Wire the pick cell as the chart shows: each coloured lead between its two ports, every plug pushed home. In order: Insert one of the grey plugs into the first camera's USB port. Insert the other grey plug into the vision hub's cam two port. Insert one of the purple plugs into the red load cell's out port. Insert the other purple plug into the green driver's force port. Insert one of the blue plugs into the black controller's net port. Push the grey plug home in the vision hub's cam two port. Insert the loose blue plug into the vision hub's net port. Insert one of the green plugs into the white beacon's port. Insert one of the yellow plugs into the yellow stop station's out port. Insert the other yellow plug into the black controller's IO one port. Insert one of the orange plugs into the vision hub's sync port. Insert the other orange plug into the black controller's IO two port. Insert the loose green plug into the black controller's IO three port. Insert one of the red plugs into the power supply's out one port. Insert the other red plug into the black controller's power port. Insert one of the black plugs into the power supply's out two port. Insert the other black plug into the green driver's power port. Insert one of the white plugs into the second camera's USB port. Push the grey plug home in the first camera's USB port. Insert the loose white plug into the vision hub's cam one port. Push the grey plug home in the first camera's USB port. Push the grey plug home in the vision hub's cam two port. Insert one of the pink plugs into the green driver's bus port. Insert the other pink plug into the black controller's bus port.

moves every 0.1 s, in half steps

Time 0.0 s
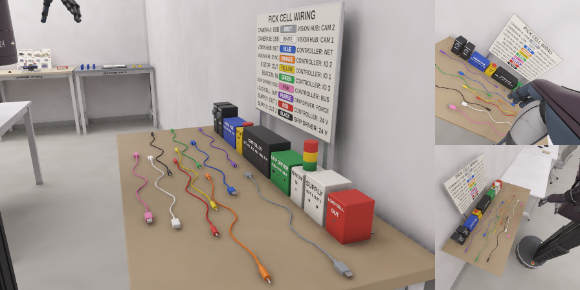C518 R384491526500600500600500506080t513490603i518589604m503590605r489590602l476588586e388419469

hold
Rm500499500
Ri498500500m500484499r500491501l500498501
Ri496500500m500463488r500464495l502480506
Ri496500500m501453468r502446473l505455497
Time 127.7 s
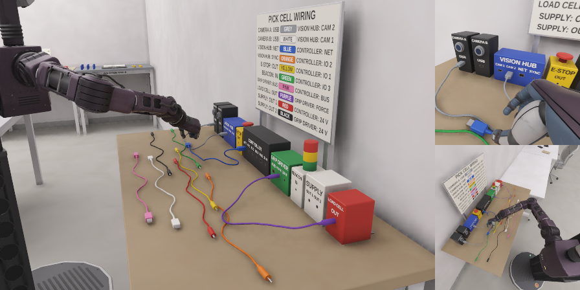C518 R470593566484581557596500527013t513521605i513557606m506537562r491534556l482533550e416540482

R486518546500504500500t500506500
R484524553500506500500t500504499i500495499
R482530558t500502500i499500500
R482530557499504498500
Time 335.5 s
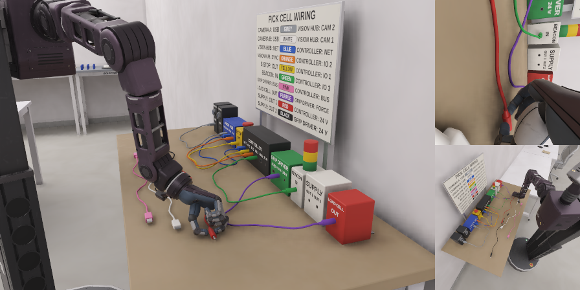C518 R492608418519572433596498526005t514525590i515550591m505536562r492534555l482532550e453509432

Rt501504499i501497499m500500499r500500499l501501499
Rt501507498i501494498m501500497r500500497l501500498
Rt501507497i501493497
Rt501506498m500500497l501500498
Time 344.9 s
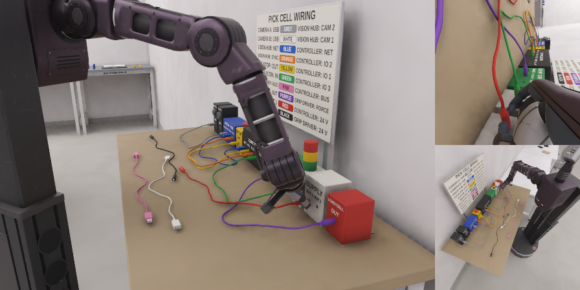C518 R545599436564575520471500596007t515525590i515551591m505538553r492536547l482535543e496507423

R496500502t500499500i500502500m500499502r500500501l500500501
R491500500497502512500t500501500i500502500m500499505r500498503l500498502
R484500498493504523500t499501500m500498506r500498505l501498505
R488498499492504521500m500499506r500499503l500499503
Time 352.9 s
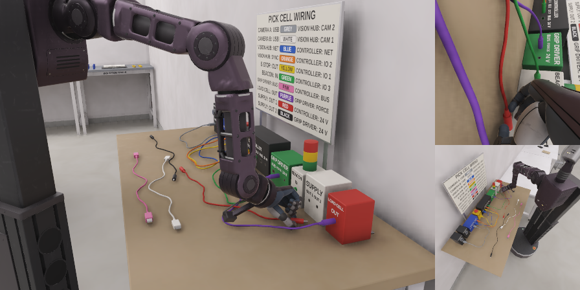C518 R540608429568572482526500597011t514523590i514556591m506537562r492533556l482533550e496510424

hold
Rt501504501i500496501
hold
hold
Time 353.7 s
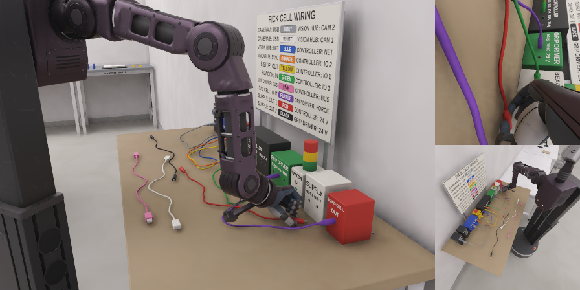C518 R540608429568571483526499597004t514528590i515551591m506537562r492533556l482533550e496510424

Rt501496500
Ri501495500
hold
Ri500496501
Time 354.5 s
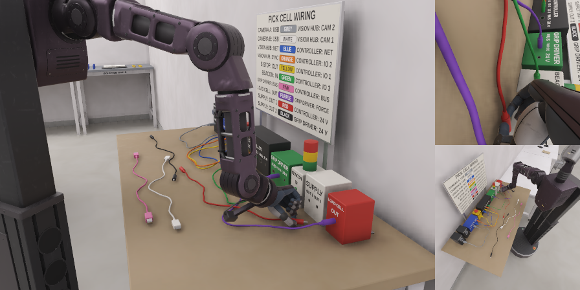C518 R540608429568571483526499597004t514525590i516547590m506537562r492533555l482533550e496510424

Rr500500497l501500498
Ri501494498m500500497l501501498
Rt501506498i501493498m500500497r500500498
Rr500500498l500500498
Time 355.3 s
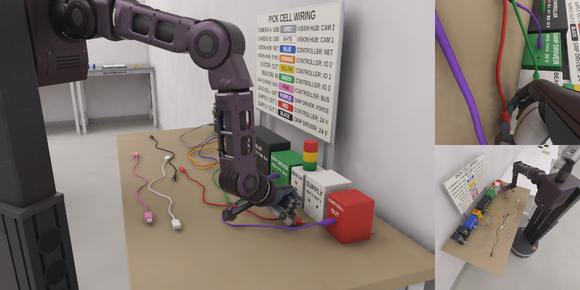C518 R539606428567572482526500597002t514527590i517547591m506537555r492533550l482534545e496508423

R468422506500486500500t501507497i500492496m500500498l500500498
R461426515500472500500t502509497i501491495m500501499l500501499
R461444524500458500500t502510496i502490494m500501499r499501499
R459468530500448500500t502511495i501489493
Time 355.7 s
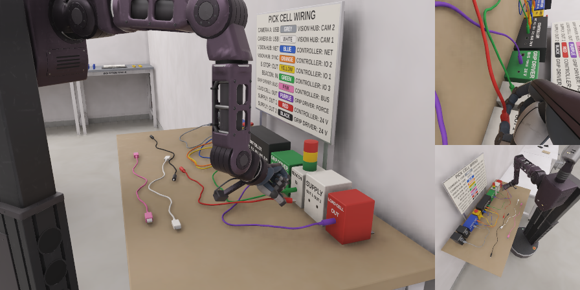C518 R533593431569572493510500599002t514527590i519546592m506538553r492534548l482534543e497495421

R459484531500446500500l500501499
R463494530500450500500r500501499
R469500525500458500500
R480502518501472502500t501510495i501491494r500501499
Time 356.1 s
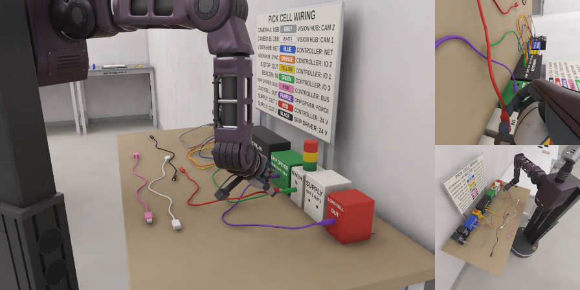C518 R526591437568572515478500598003t515526591i516546592m506538553r491535547l482535542e497493421

R489502509t501506497i501494496
Rt501505498i500495497
Ri498495497
hold
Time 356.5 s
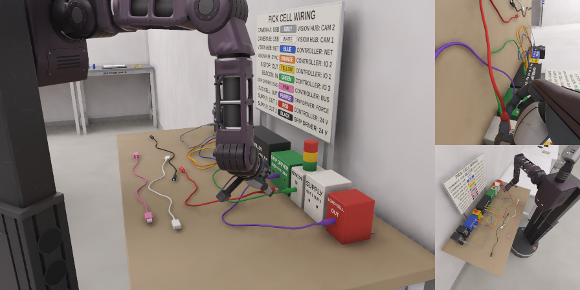C518 R525592438567572519473500596003t515526590i516546592m506538553r491536547l482535542e497494421

hold
hold
hold
R511506500500498500500
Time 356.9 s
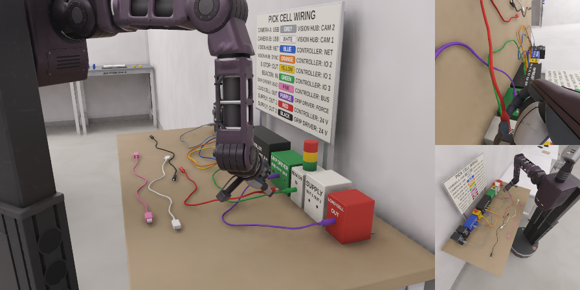C518 R525592438567572519473500596003t515526591i516546592m506538553r491536547l482535542e497494421

R524514494500496500500
R539522489498494501500
R544526487499494503500
R543522487498494501500
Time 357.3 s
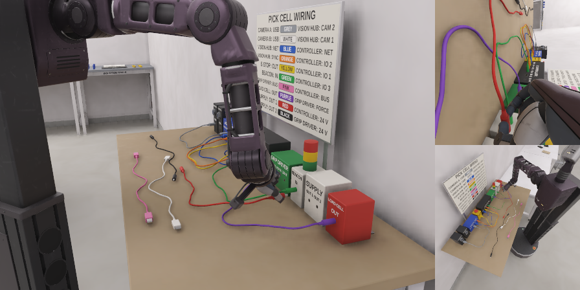C518 R531595436565573521470500595003t515526591i516546592m506538553r491536547l482535542e497499422

R531518491498496501500
R515508495
R504502500
R501498502
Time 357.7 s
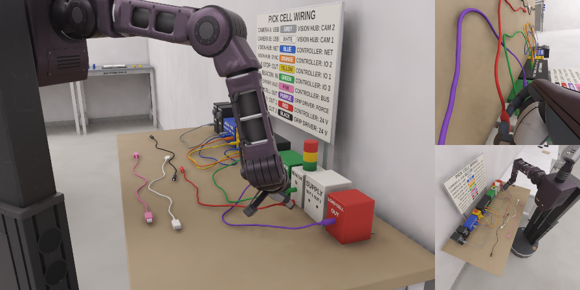C518 R535598434565573522468500595003t515526591i516546592m506538553r491536547l482535542e496504422

hold
hold
R506500504
R514500507502502499500
R519502509501504497500
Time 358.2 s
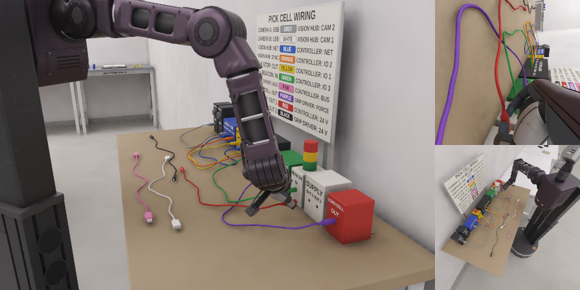C518 R537598435565573522468500595003t515526591i516546592m506538553r491536547l482535542e496504422

R521502508
R521502508499504498500
R519500509
R515500509
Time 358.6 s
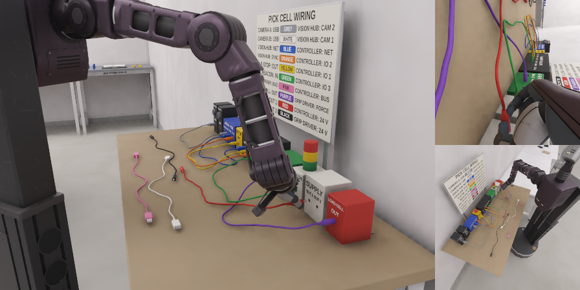C518 R541599436566572520470500596003t515526591i516546592m506538553r491536547l482535542e496506423

R511500506
R508500503
R506498504
R504498505
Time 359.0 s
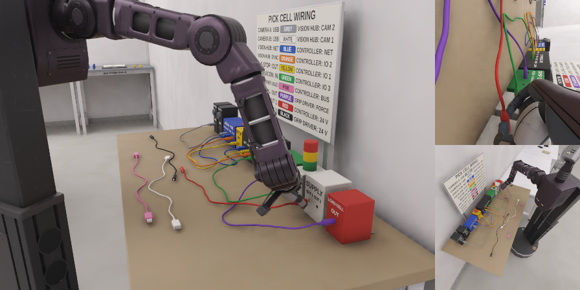C518 R543599436566572520471500596003t515526591i516546592m506538553r491536547l482535542e496507423

R506498504
Rt499506497i501494497
Rt499508496i501493496
Ri502492495
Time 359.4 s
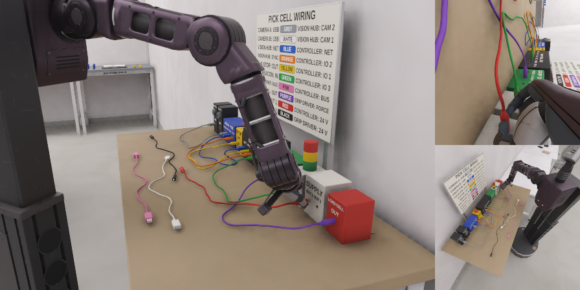C518 R544599437566572520470500596003t515526590i515546592m506538553r491536547l482535542e496507423

Rt500510496i502491495
Rt500511495i502490494
Ri500489494
hold
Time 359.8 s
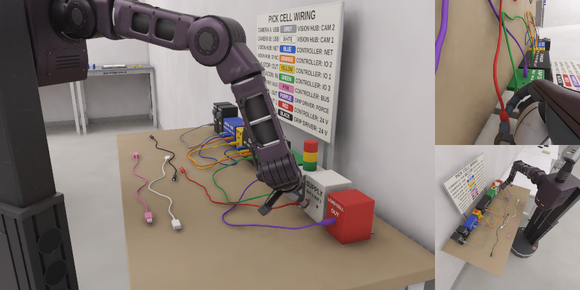C518 R544599436566572520471500596003t515527590i517546592m506538553r491536547l482535542e496507423

hold
R502498504502500499500
Rt501514493i500487491
R504500505t502519489i501483486
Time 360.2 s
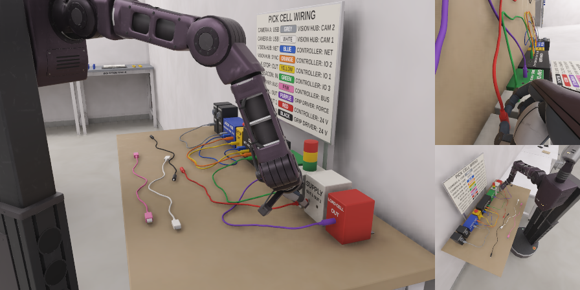C518 R544599436566572521471500596002t515527590i518546592m506538553r491536547l482535542e496508423

R507500506i502482486
R510498507500498500500t503521488i503481485
R513498505
R514498507499496498500
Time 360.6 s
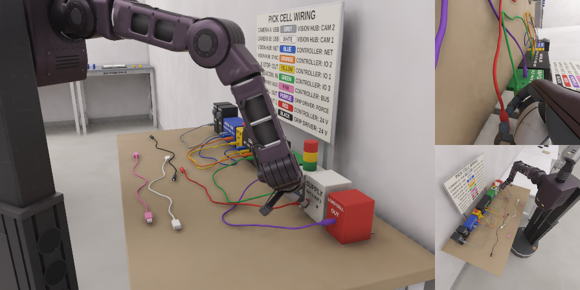C518 R544599437566572521470499595003t515526591i516546592m506538553r491536547l482535542e496508423

R514498507
R514498507
hold
hold
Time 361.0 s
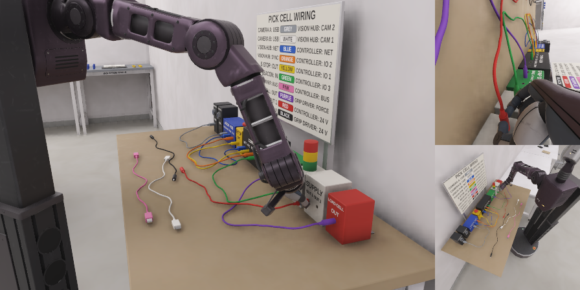C518 R545599437566572522468500595003t516526591i516546592m506538553r491536547l482535542e496509424

hold
R514498507t501522487
R517498508t501523486i504480485
R517498508
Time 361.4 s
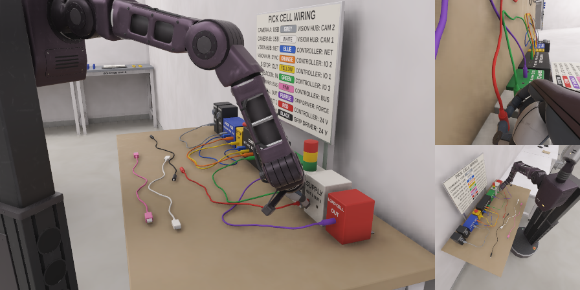C518 R545599437566572522468500595003t517526591i516546592m506538553r491536547l482535542e496509424

hold
hold
hold
hold
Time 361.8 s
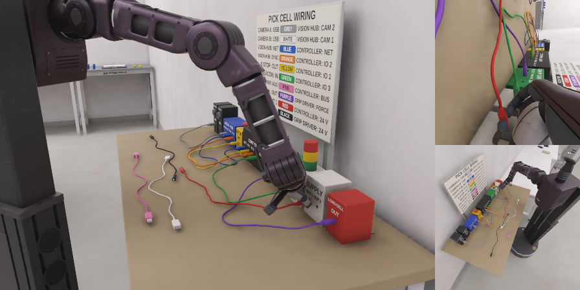C518 R546599437566572522468500595002t517527591i516546592m506538553r491536547l482535542e496509424

hold
R505498502
R503498501500502500500t499518490i503484489
Rt500506497i501494497
Rt500499500i500501500
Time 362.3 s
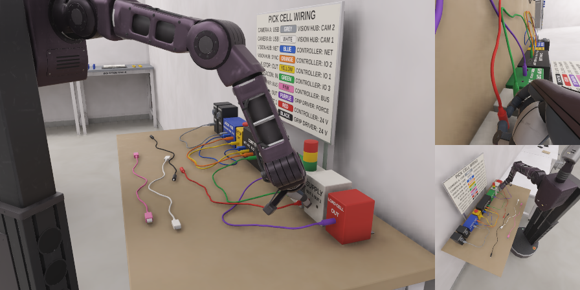C518 R546598437566572522469500595003t517527591i516546592m506538553r491536547l482535542e496509424

Rt500496500i500503500
Rt500494500i499505500
hold
Rt500499500
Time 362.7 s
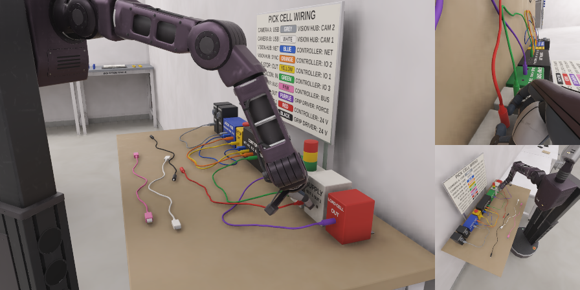C518 R547599437566572521469500595010t517521591i515551592m506538553r491536547l482535542e496509424

Rt499502500i500503500m500499503r500499502l500499502
R496498502m500499506r500497503l501498503
R493500499497502508500t498502500m500499506r500499505l500499503
R488502499494504516500t498502500m500500505l501498503
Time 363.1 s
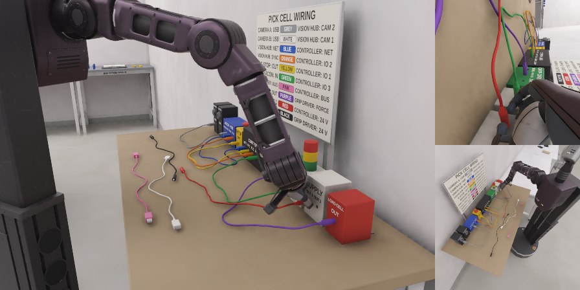C518 R546599437564574520470500595008t516524591i515553592m506536559r492534551l482534545e496508424

R486500498493506523500m499500504r500500502l500499505
R486500498495504522500t499501499r500500502
R490500498496502515500
Rm500500501r500500502
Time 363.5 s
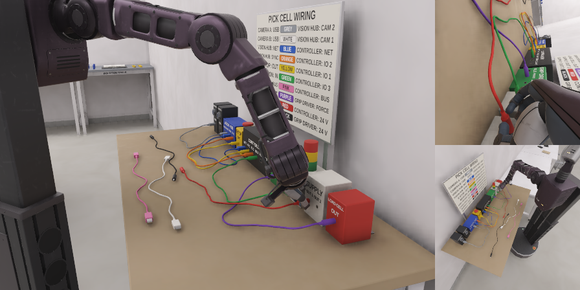C518 R544599436555582516472500596007t514525590i515554592m505536562r492534553l482533550e497506424

Rr500500502
hold
hold
R492498501r500500501
R487500499
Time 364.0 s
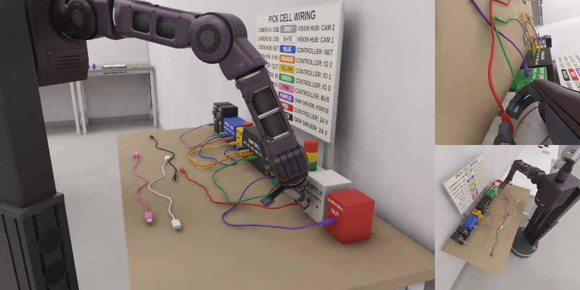C518 R543599436555582516472500596007t514525590i515554592m505536562r492534555l482533550e497506423

R483500497
R483500497
R488500499
hold
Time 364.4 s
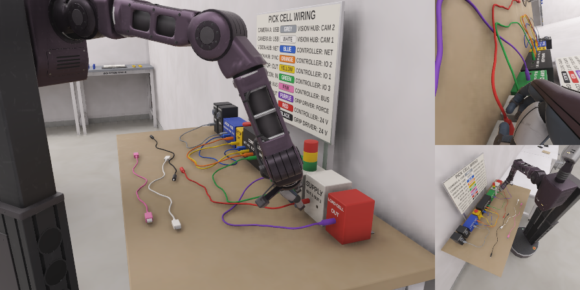C518 R541600435555582516472500596007t514525590i515554592m505536562r492534555l482533550e497505423

hold
Rt500504500i500494499
hold
Ri500495500
Rt500502500
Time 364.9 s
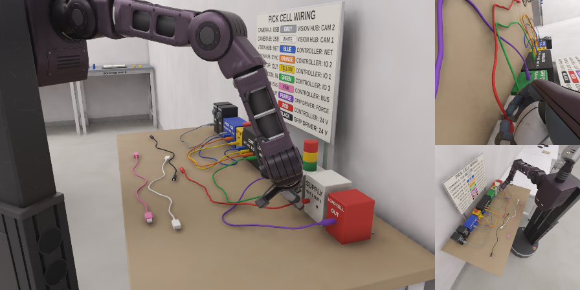C518 R541600435555582516472500596001t514529590i515548592m505536562r492534555l482533550e497505423

Rt500502500
Rt500502500
Rt501502499i501495498m500500499r500500499
Rt501507496i502491495m500500497r500500497l501500498
Ri502490495
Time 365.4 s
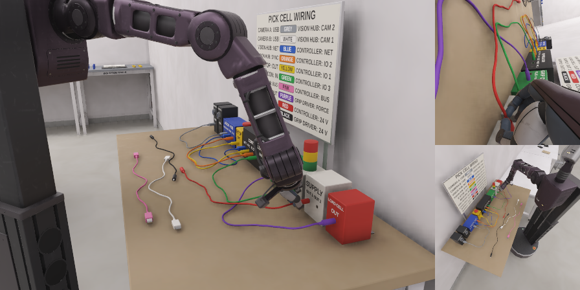C518 R541600435555582516472500596000t515531590i516546591m505536561r492534554l482533550e497505423

R499496503t500505498i501493497m500500497
R499494503t500504498i500494497m500500497r500500498l501500498
R502494504t500503499i500496498r500500498
R506496504m500500497r500500498l500500498
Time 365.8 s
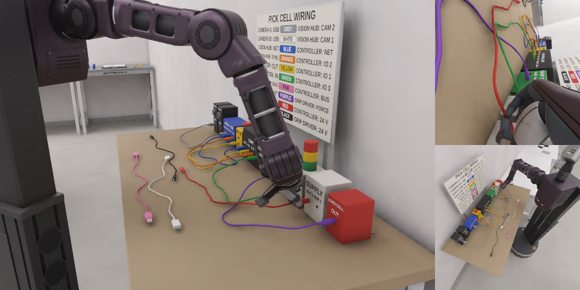C518 R541599435555582516472500596000t515530590i516545592m505536557r492534552l483533547e497504423

R511498506t500502499i500497499m500501498r500501498
R514500507i500498499m500501500r500501499l500501499
R516500506t499501500m500500502r500501501l500501500
R516500506m500500503r500500502l500500501
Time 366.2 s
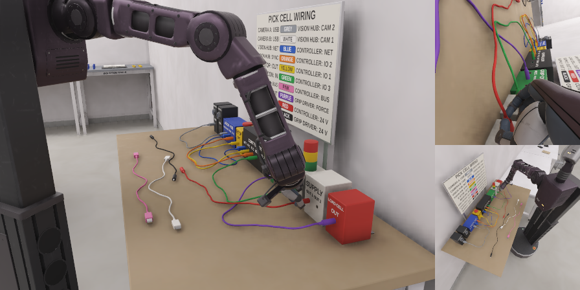C518 R542599436555582516472500596000t515530590i516546591m505537556r492535550l482534546e497505423

R517498508l500500502
R517498508t500503499i501497499
R519498507t500504499i501496499l500501500
Rt500505499i501495499m500500498r500500498l500501498
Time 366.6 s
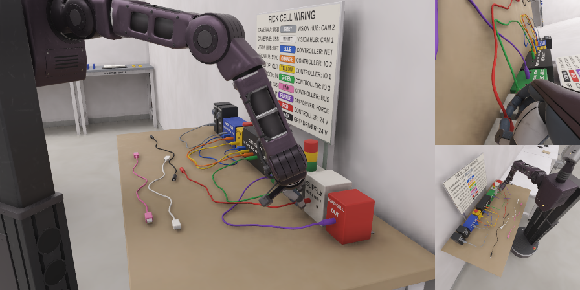C518 R542600436554582516472500596000t516530590i516545591m505537558r492534552l482534547e497506424

Rt499506498i500494498
Rm500500497r500500498
Rr500500498l500501498
R512496503m500500498r500500498
R503494501
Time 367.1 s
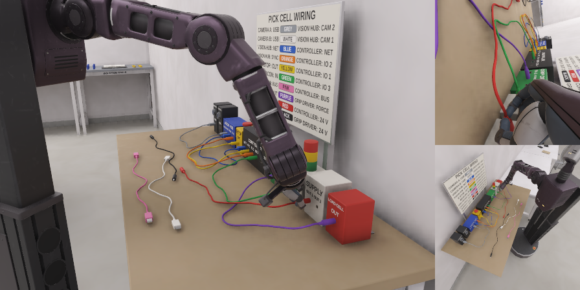C518 R542600436554582516472500596000t516530590i516545591m505537555r492535549l482535544e497507424

R498494501t500505498i501495498m500500499
R498496501t499500499i500501499m500500502r500500502l501499502
Rt499496500i499507500m500499506r500499505l501498505
Rt499494501i499508500m500500505l500499503
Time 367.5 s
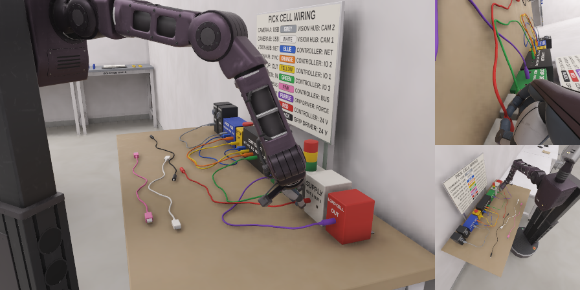C518 R542599436555582516472500596000t515530589i516548591m505537557r492534551l482534546e497505423

Rt499494501i499508501m500500503
Rt500497501m500500502r500500502l500500501
Ri500501500m500500503
Rr500500502l501499503
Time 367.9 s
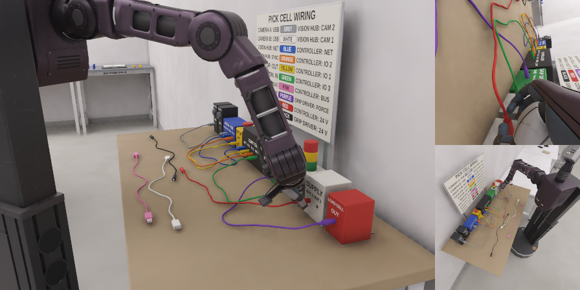C518 R542599436555582516472500596009t515524591i515555592m505536561r492533554l482534548e497505423

R494490501l500500501
R486476498l500500501
R476460495
R467444491
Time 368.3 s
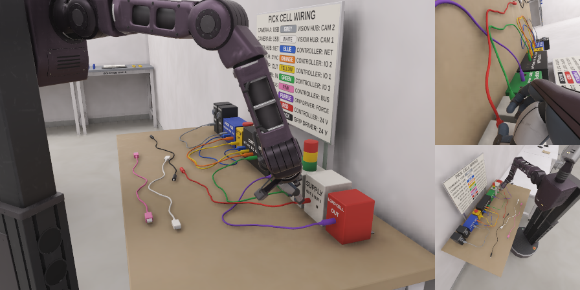C518 R539594435555582516472500596009t515524591i515555591m505537562r492533555l482533550e497500422

R467442491
R473450493
R481468497
hold
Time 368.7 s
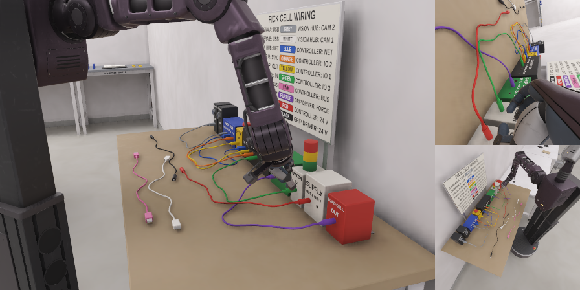C518 R535586433555582516472500596009t515524591i515555591m505537562r492533555l482533550e497489421

hold
R498500501
hold
B500501500
